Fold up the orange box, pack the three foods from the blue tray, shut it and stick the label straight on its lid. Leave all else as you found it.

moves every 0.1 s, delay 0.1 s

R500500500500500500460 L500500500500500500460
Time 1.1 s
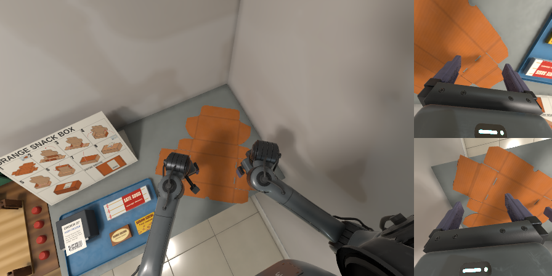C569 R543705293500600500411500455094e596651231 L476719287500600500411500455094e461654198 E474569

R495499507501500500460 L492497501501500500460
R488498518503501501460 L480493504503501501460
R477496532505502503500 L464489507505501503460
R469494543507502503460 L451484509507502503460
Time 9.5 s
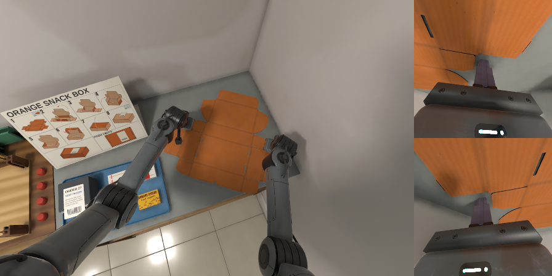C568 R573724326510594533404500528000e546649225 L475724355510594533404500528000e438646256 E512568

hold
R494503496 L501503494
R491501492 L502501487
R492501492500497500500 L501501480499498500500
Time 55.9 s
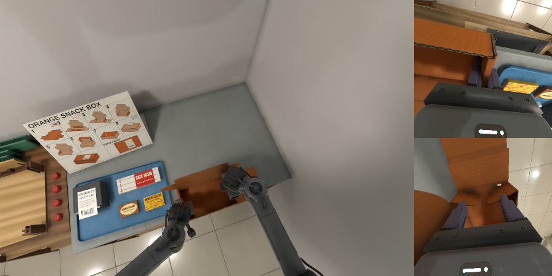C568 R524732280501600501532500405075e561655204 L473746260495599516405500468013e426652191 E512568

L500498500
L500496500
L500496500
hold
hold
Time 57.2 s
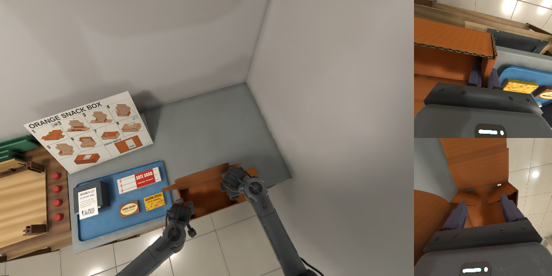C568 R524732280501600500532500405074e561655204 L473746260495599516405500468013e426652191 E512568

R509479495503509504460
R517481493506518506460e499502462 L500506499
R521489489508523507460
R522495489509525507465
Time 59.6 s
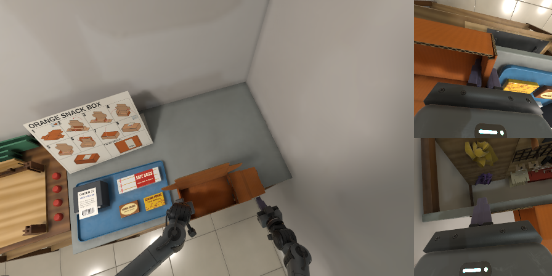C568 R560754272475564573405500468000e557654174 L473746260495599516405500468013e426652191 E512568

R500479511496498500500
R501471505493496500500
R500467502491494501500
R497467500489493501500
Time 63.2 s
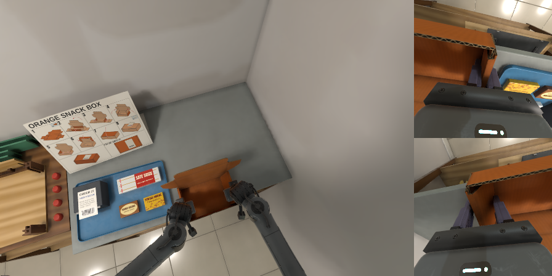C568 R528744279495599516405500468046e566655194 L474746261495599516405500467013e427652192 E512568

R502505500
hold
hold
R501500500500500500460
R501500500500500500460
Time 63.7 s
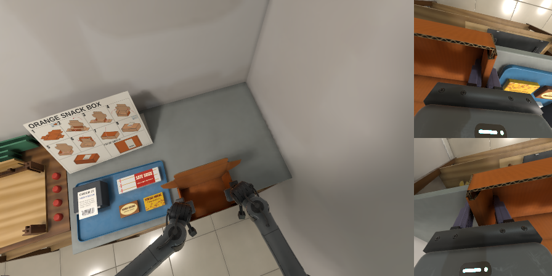C568 R529746279495599516405500468046e566655195 L474746261495599516405500468013e427652192 E512568

R500501500500500500460
R500500499500500500460
R501500500501500500471
hold
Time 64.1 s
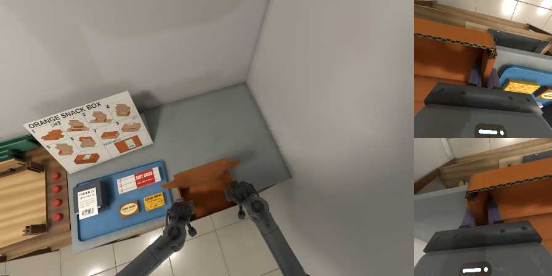C568 R529746279494599516405500468017e566655195 L474746261495599516405501467013e427652191 E512568

hold
hold
R497498499
R497496499500500500500
R497496499
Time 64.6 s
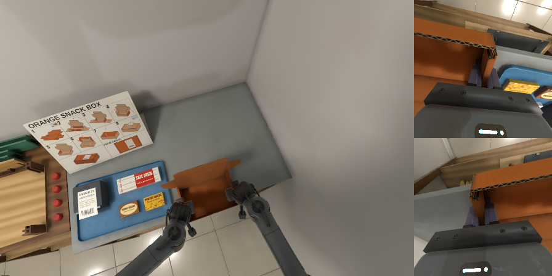C568 R529745279495598517405500468013e566655195 L473746261495599516405501468013e426652191 E512568

hold
hold
hold
R498504499
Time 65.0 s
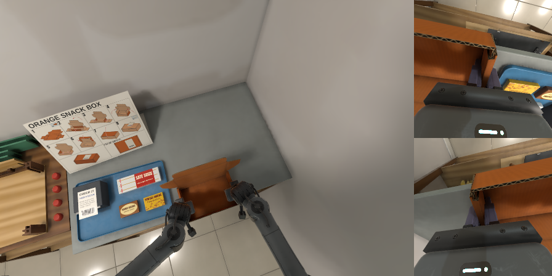C568 R529745279496598517405501468013e567655195 L473746261496599516405501468013e426652191 E512568

R498509499
R498512499
R498514498
R498515498
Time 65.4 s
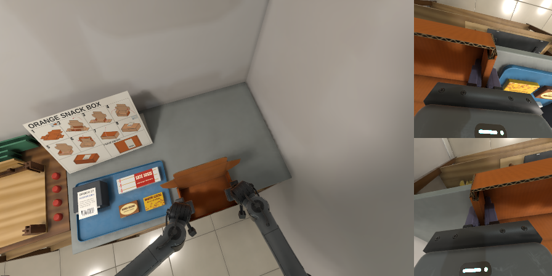C568 R529746279495598517405500468013e566655195 L473746261495599516406500467013e426652192 E512568

hold
R498510498
R498506498 L497506498
R496503501 L496504503501502500500
R495500505500502500500 L494501509501503500500
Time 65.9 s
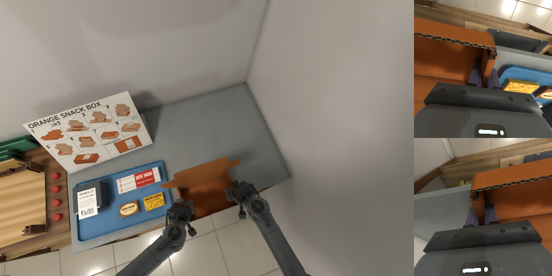C568 R529746279495598517405500468013e566655195 L473746261495599516405500467013e426652191 E512568

R493499511500504500500 L491500518501504500500
R492498516500505500500 L490499524501505500500
R493499516499505500500 L491499526500505500500
R493499516499505500500 L492500525500505500500
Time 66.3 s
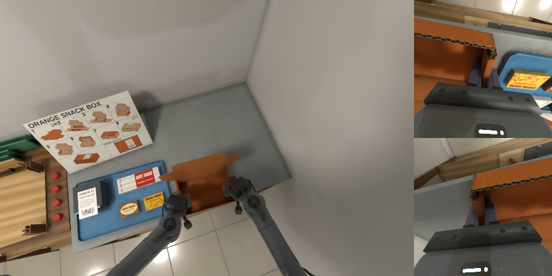C568 R526745284496598517404500473013e564655199 L470745269496599516404500473013e426653194 E512568

R493500516500505500500 L492500525501505500500
R493500516500505500500 L492500525501505500500
R493500516500506500500 L492500526501506500500
R493500517500505500500 L492500526501505500500
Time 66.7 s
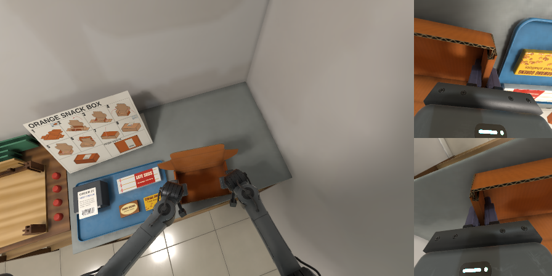C568 R524746291497598517402500480013e559655206 L466746281497599517402500481013e427654200 E512568

R493501516500505500500 L492501525500505500500
R494501515499505500500 L493502524500505500500
R495502513500504500500 L494502520501504500500
R496502509500503500517 L496503514501503500517
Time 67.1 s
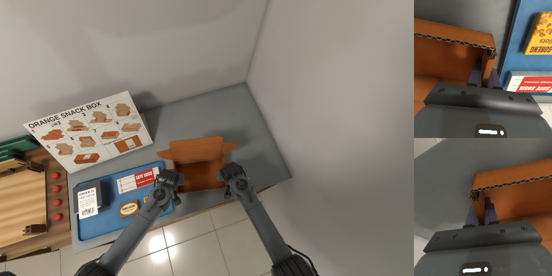C568 R521746299498598517401500487013e555653213 L462746292498599517401500488013e428655207 E512568

R498502503 L498503506
R499502500500501500500 L499503501
hold
hold
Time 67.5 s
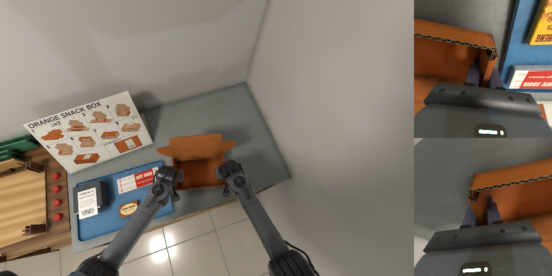C568 R520746300498598517401500489028e553653216 L461746294498599517401500489027e429656209 E512568

hold
hold
hold
R501498500 L499498500
R501487500 L499487500
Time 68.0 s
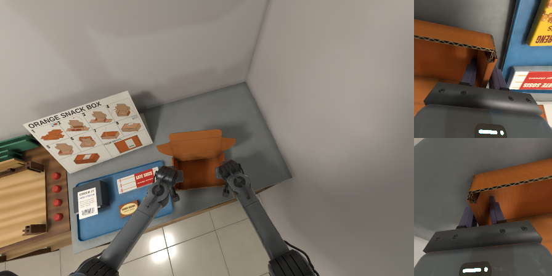C568 R520746300498598517401500490030e553653216 L461746294499598517401500490030e429656209 E512568

R501475500 L499475500
R501470500 L500470500
R501469500 L499469500
R503470500 L496470500
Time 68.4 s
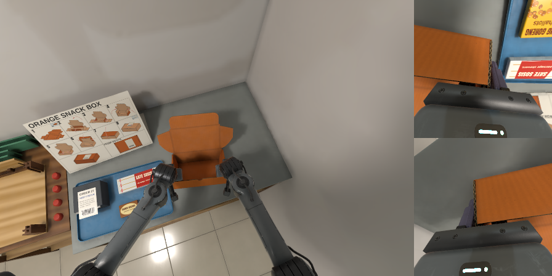C568 R520735300498598517401500490030e555654212 L461736294499598517401501490030e426655206 E512568

R505474501 L495474500
R508488501 L492488500
R511503501 L489503500
R509511501 L491511499
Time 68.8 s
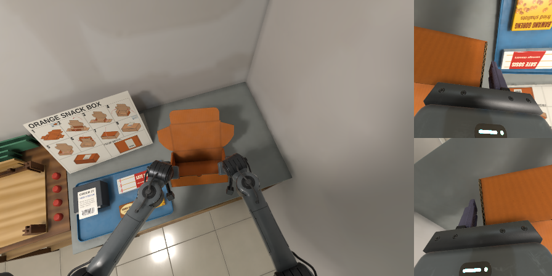C568 R522727300498598517401500489031e556654208 L459727294499598517401501490031e423655204 E512568

R508514501 L493513500
R508514502 L493514501
R508510501 L493510500
R508488501 L492487500
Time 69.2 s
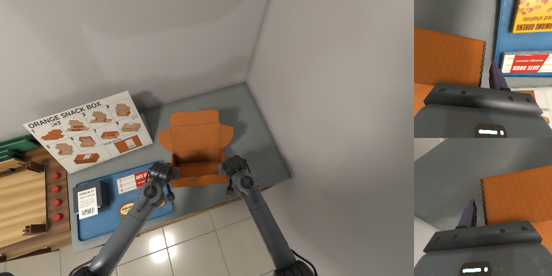C568 R522732300498598517401500489032e556654210 L459732294498598517401500490032e424655204 E512568

R509467501 L492467499
R510474501 L492474500
L492492500
R510501501499501500507 L492501500500500500507
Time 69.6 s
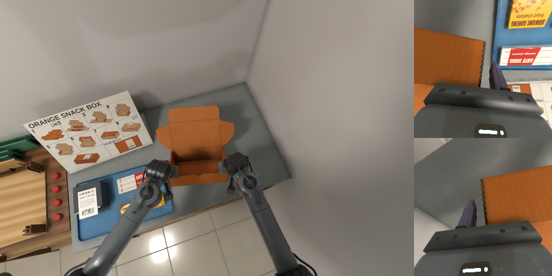C568 R522722300498598518401500489033e556655207 L459722294498598518401500490033e421654203 E512568

L492501500
hold
hold
hold
hold
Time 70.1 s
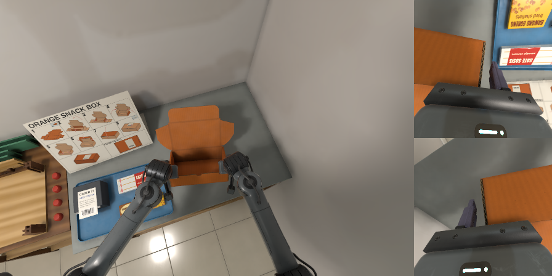C568 R522722300498598517401500489033e556655207 L459722294498598517400499490033e421654204 E512568

hold
R509507501503501500500 L492507501504500500500
R509513501508501501500 L493513500508500500500
R509519499512500501500 L494519498512499500500e479495493
R508523499515500501500 L494523498515499501500
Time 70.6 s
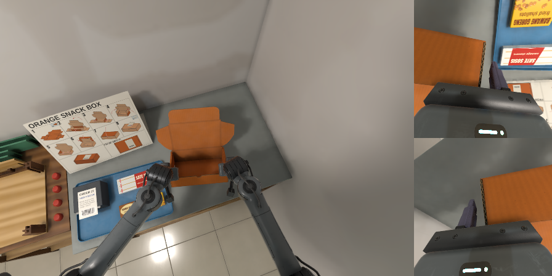C568 R522725300497597525401500490032e558655206 L459726294497597525401500490032e418654203 E512568

R507524499516501502500 L494524498516500501500
R507524499517500502500 L494523498517500501500
R507524499517500502500 L494523498517500501500
R507523498516500501500e509499492 L495523498516500501500
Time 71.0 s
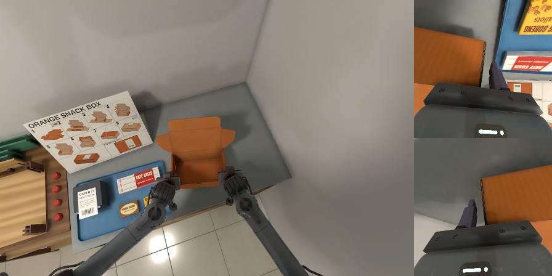C568 R522735299495588548401500489032e566655200 L459735293495588548401500490032e411652203 E512568

R508520499513500501500e505499496 L495520498513500501500
R508516500509500501500e501500499 L495516499509500501500
R507512501505500500500 L494512500505500501500
R506508502 L494508501
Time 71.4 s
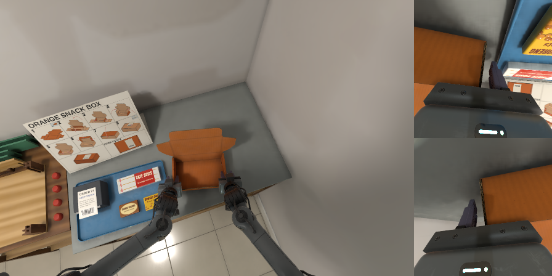C568 R522743299493578562401500489031e567655198 L459743292494578562401500490031e414653202 E512568

R503504502 L497504502
R500502501 L501502502499500500500
R497501501498500500500 L504500502
R494499502498500500500 L506499502498500499500
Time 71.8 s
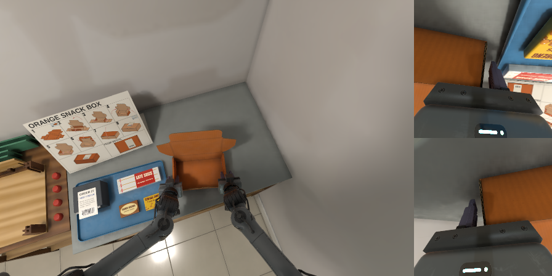C568 R522744299493578562401500490030e566655199 L460744293493578562401500490030e416653203 E512568

R496495502496500499500 L504496502495500499500
R498492501493500499500 L501491502493500499500
R500486502489500499500 L500486501489500499500
R500482501485500499500 L500482501486500499500
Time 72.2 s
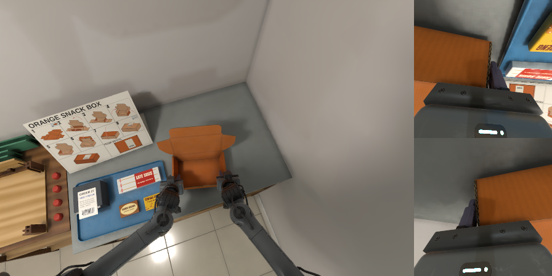C568 R520741299494583555401500490030e565655200 L461741294495583555401501490030e416653203 E512568

R500480502484500499500 L500480502485500499500
R500480501484500498500 L499480501484500499500
R500480501484500498500 L500480501484500499500
R500480501485500499500 L500480501485500499500
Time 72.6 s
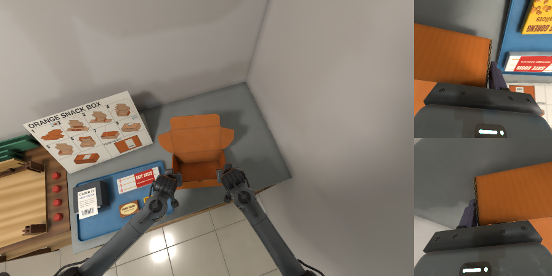C568 R520732300497594534401500490030e563655204 L461733294496594534401500490030e415653204 E512568

R500483501488500499500 L500484501488500499500
R500488500491500499500 L500489500491500499500
R500494500495500499500 L499494500495500499500
hold
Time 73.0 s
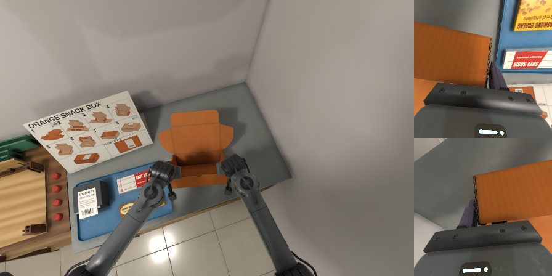C568 R520726300498598518401500490030e556655208 L461726294498598518401500490030e422655205 E512568

L500500499
hold
hold
hold
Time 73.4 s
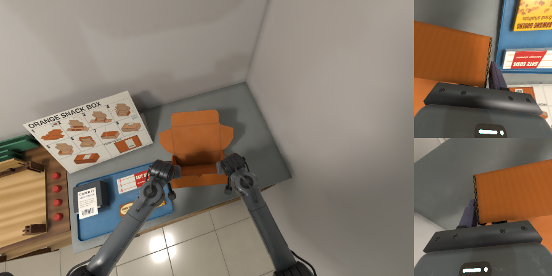C568 R520726300498599517401500490030e555654209 L461726294499598517401501490030e423655205 E512568

hold
hold
R500500501
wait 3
R500504500504500500500 L500504500504500501500
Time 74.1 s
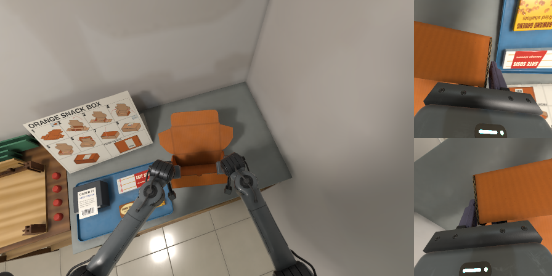C568 R520726300498598517401500490030e555654209 L461726294499598517401501490030e423655205 E512568

R500509499508500501500 L500510500508500501500
R500515498513500501500 L500515499513500501500e475496501
R500518499517500501500 L500518499517500502500e473495503
R500519499518500502500 L499519499518500502500e481496503
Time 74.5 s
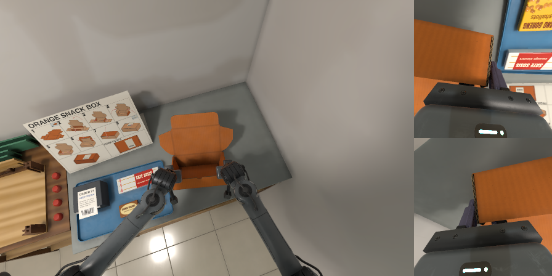C568 R520731300497595532401500490030e560655206 L461731294497595532401500490030e417654205 E512568

R500519499518500502500 L501520499518500501500
R500519499517500502500 L500519500517500502500
R500517499515500501500 L499516500515500502500
R501512499510500500500 L500511500510500501500
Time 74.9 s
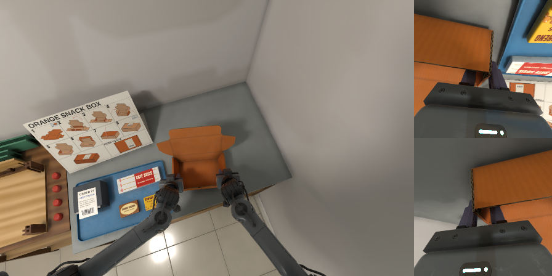C568 R520739300494583555400500490030e567655201 L461739294494583555401500490030e412653206 E512568

R501508499506500500500 L500507499505500501500
L500504500
L500502500500500500500
hold
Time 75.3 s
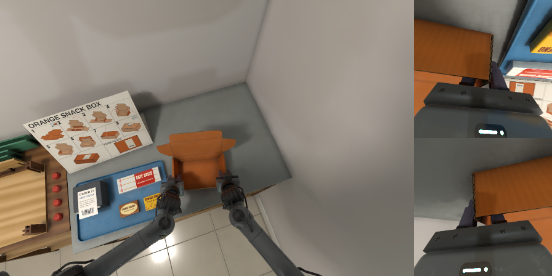C568 R520742300494579561401500490030e566655200 L461742294494579561401500490030e414653205 E512568

L500500500500500500496
hold
hold
L500500499500500500496
hold
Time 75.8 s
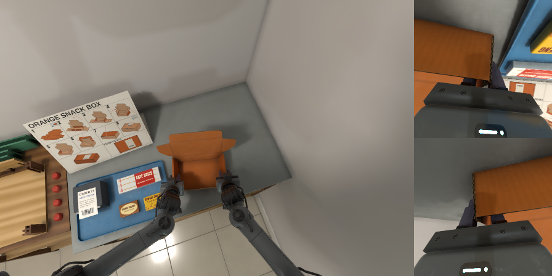C568 R520742300494579561401500490030e566655200 L461742294494579561401500490024e414653205 E512568

L499500500500500500496
hold
L499500500500500500496
hold
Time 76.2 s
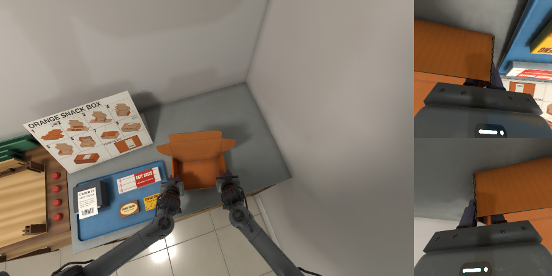C568 R520742300494579561401500490030e566655200 L461742294494579561401500490017e414653205 E512568

L500500500500500500496
hold
L500499500500500500497
hold
L500500500500500500497
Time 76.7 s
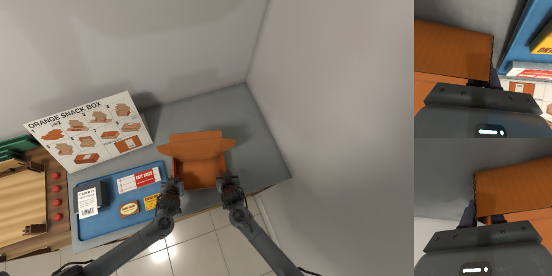C568 R520742300494579561401500490030e566655200 L461742294494579561401500490013e414653205 E512568

R500500502 L500500500500500500497
R499500509 L500500500500500500497
R498500517500500500497 L500500500500501500497
R498499521 L500499500500501500497
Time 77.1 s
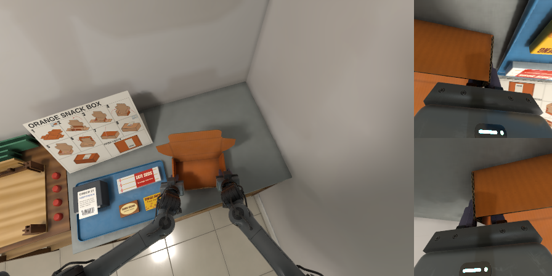C568 R519742302494579561401500490030e565655201 L461742294493579561401500489013e415653205 E512568

R499499520500500500497 L500499500500501500506
R500499512
R500500504
hold
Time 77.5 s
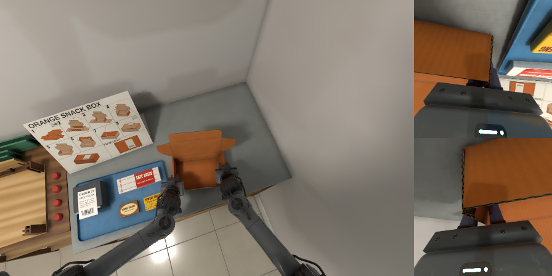C568 R519742309494579561401500490027e563654207 L461742294493579561401500490013e415653205 E512568

R500500500500500500496
hold
R501500500500500500496
hold
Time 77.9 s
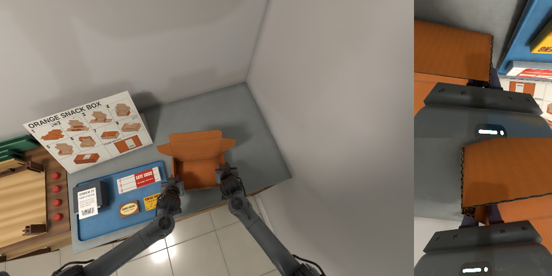C568 R519742309493579561401500490020e562654207 L461742294494579561401500490013e414653205 E512568

R501500501500500499496
R500500501
R500500501501500500496
hold
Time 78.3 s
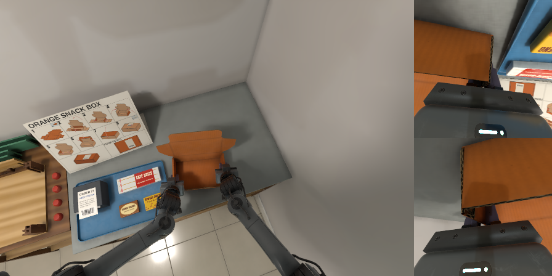C568 R519742309494579561401500490014e562654207 L461742294493579561401500490013e415653205 E512568

R500500500500500500497
hold
R500499501500500500497
R500498500500500500497
R500497500500500500497
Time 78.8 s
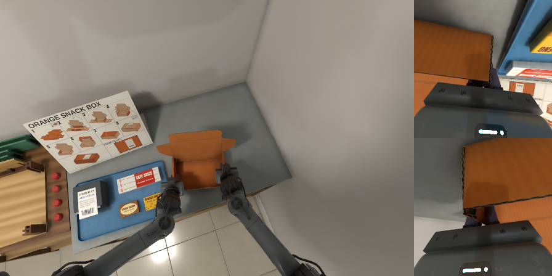C568 R519742309494579561401500489013e562654207 L461742294494579561401500490013e414653205 E512568

R500498500500500500497
R500499500500500501497
R500500500500500501497
hold
R500501501500500500506 L500500500500500500500
R500507501
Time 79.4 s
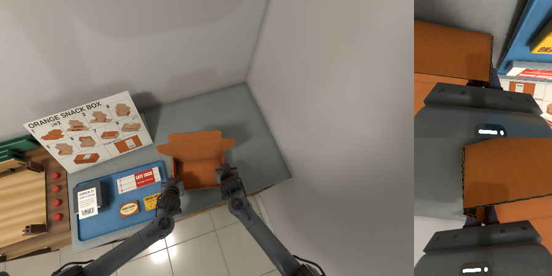C568 R519741309494579561401500489013e563654207 L461742294494579561401500490013e414653205 E512568

R501513501 L500500500
R501517501
R501522501
R501520500499501500506
